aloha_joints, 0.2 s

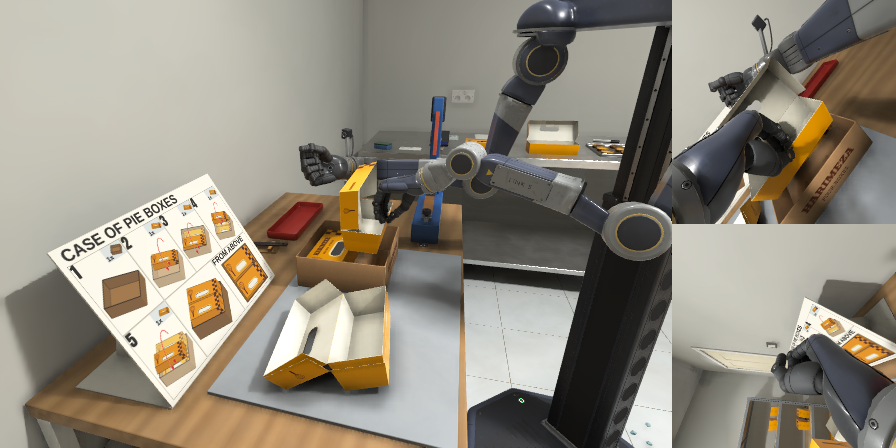R joints 43 22 -8 67 112 -55 18, 597 -357 313, 49 72 49, 87 -43 -23, 0, tips 35 65 102, 20 42 64, 6 40 64, -10 37 59, -22 37 55. L joints -32 34 -28 72 14 -46 -7, 445 -264 158, 25 -23 -94, -40 86 -32, 0, tips 20 -43 123, 23 -56 125, 6 -49 125, -11 -44 119, -28 -51 109. Torso joints 726. Base. Camera 918 470 514, -39 -84 -39, -90 43 -2
[-0.550, 0.587, -0.489, 1.264, 0.252, -0.811, -0.122, 0.00, 0.020, -0.043, 0.123, 0.023, -0.056, 0.125, 0.006, -0.049, 0.125, -0.011, -0.044, 0.119, -0.028, -0.051, 0.109, 0.744, 0.391, -0.147, 1.170, 1.949, -0.969, 0.321, 0.00, 0.035, 0.065, 0.102, 0.020, 0.042, 0.064, 0.006, 0.040, 0.064, -0.010, 0.037, 0.059, -0.022, 0.037, 0.055, 0.726, 0.000, 0.000, 0.000]

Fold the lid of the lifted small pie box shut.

[-0.555, 0.580, -0.492, 1.236, 0.248, -0.790, -0.123, 0.00, 0.009, -0.071, 0.107, 0.020, -0.037, 0.116, 0.005, -0.038, 0.118, -0.011, -0.043, 0.118, -0.028, -0.051, 0.109, 0.727, 0.387, -0.126, 1.094, 1.989, -1.002, 0.235, 0.00, 0.035, 0.065, 0.102, 0.020, 0.042, 0.064, 0.006, 0.040, 0.064, -0.010, 0.037, 0.058, -0.022, 0.037, 0.055, 0.726, 0.000, 0.000, 0.000]
